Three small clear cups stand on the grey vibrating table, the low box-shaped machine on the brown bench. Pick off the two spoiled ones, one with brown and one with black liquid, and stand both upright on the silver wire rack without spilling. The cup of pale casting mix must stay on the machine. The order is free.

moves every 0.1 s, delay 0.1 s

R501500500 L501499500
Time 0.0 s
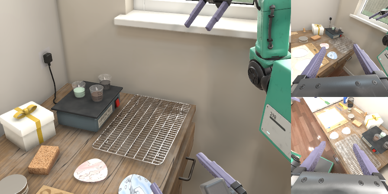C530 R539571480443563448442513580080e575529437 L513591346469521593585462537080e588623298

hold
hold
hold
hold
hold
hold
hold
hold
hold
hold
hold
hold
R501499501
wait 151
R497503501500501500500
R491507503500502499500
R481514506501504498500
R471520510502507497500
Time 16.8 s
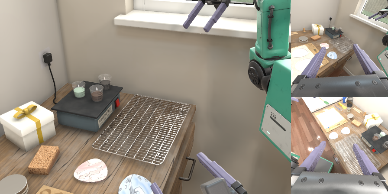C530 R537573480442563449443514581080e573529437 L513591346469521593585462537080e588623298

R463526512502510496500
R458529514502513495500
R457530515503515495500
R458531515504517494500
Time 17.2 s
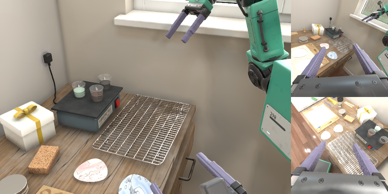C530 R520584485440569458456515588080e562532437 L512591346469521593585462537080e588623298

R459530514504518494500
R460529514504517494492
R461528514504517494500
R461528515504518494500
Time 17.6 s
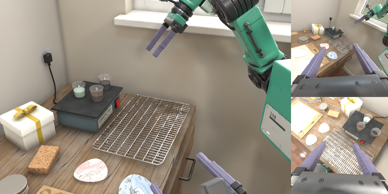C530 R502598491440576477480513597080e550540432 L512591346469521593585462537080e588623298

R461528515504518494500
R460528514504517494500
R459529514504517494500
R459530515504516494500e480526501
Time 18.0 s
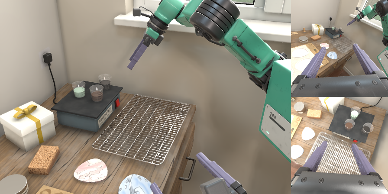C530 R484611497445583496507509599072e539550429 L512591346469521593585462537080e588623298

R460528514504514495500e482525506
R462526513504512497500
R468522510503509498500
R476516507502507498500
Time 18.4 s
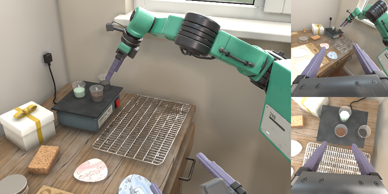C530 R466624503453588512528502596072e531562432 L512591346469521593585462537080e588623298

R484510505
R491505503501502500500
R496501502
R499499500
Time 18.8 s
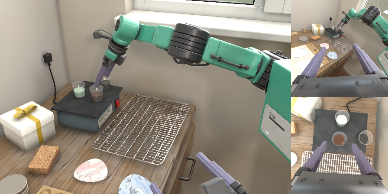C530 R458630505457589516535500594072e527568435 L512591347469521593585462537080e588623298

R501499500500500501500
hold
hold
hold
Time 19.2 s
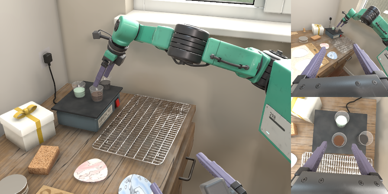C530 R457630506456588517535500594072e527568436 L512591346469521593585462537080e588623298

hold
hold
R502498500
hold
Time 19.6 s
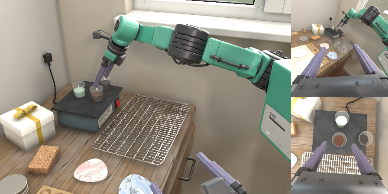C530 R457630506456588517535500594072e527568435 L512591347469521593585462537080e588623298

hold
hold
hold
hold
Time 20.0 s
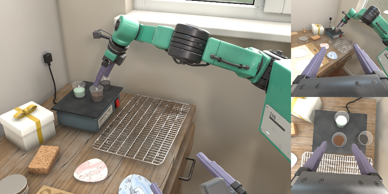C530 R458629506456588517535500594072e527568435 L512591347469521593585462537080e588623298

hold
hold
hold
hold
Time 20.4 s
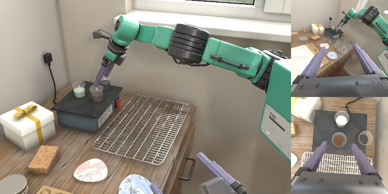C530 R458629506456588517535500594072e527568435 L512591347469521593585462537080e588623298

R499502500
R497507501
R493515503
R490521504500500500497
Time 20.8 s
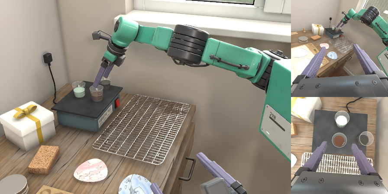C530 R457631506456588517535500594072e527569436 L513591346469521593585462537080e588623298

R489522505
R490521504
R491517503500500501497
R493513502
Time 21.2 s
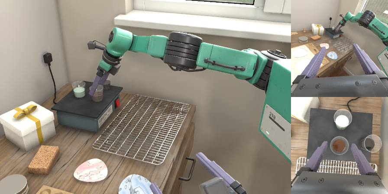C530 R452641508457589517535500594069e525575441 L512591347469521593585462537080e588623298

R496509502500500500497
R498505501
R500501500500500501497
hold
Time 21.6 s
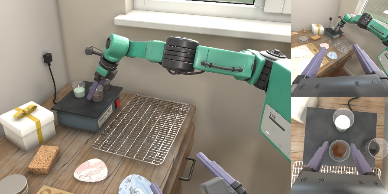C530 R449646508457589516535500594063e524578443 L512591347469521593585462537080e588623298

R502498500500500500497
R501499500
R501499500500500500497
hold
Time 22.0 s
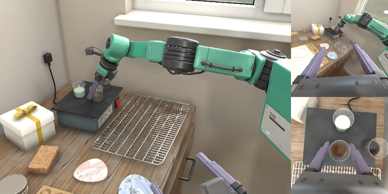C530 R449646508456589516535500594057e524578443 L513591347469521593585462537080e588623298

R501499500500500500497
hold
R502499500500500500497
hold
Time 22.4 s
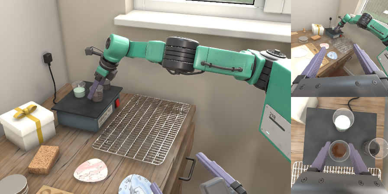C530 R449646508457589516535500594051e524578444 L512591347469521593585462537080e588623298

hold
hold
hold
R501495500
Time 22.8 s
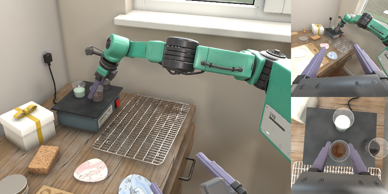C530 R449646508457589516535500594048e524578443 L512591347469521593585462537080e588623298

R501489500
R504481498
R508476495
R517479488
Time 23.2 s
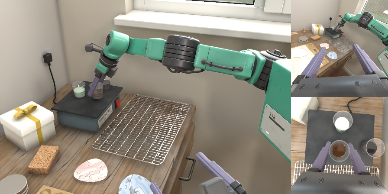C530 R450641508457589516535500594048e524576443 L512591347469521593585462537080e588623298

R526486482
R533493477
R537499474
R538506473500499500500e515489466
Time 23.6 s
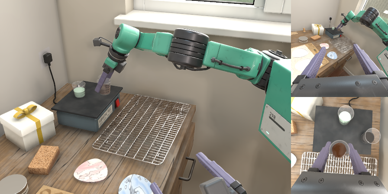C530 R460635501456588517535500594048e528569430 L512591347469521593585462537080e588623298

R537513475
R530523480
R522532485
R513536492
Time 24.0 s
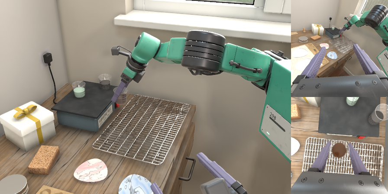C530 R475640490455588516535500594048e534567417 L513591346469521593585462537080e588623298

R506534497
R504530500500500499500
R502525501
R501519500e495510504
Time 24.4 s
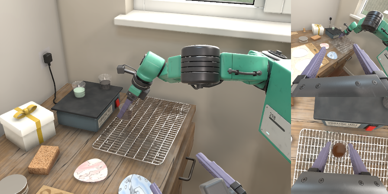C530 R478655488456588516535500594048e532574415 L512591346469521593585462537080e588623298

R501514500e497507502
R501510500e498506501
R501506500
R501502500
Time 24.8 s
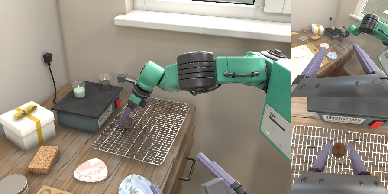C530 R478663488456589516534500594048e530578416 L513591346469521593585462537080e588623298

hold
hold
hold
hold
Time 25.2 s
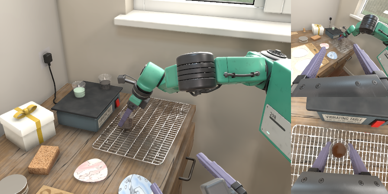C530 R478663488456588516535500594048e530578416 L513591346469521593585462537080e588623298

hold
hold
hold
hold
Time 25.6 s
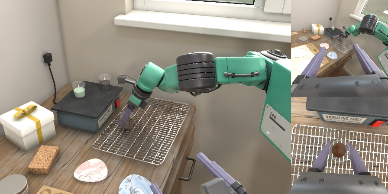C530 R478663488456588516534500594048e530579416 L513591346469521593585462537080e588623298

hold
hold
hold
R501500500500500500523
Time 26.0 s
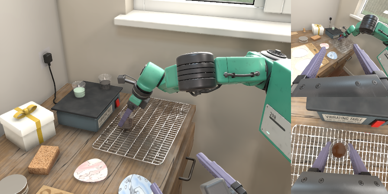C530 R478663488456588516534500594048e530579416 L513591346469521593585462537080e588623298

hold
hold
hold
hold
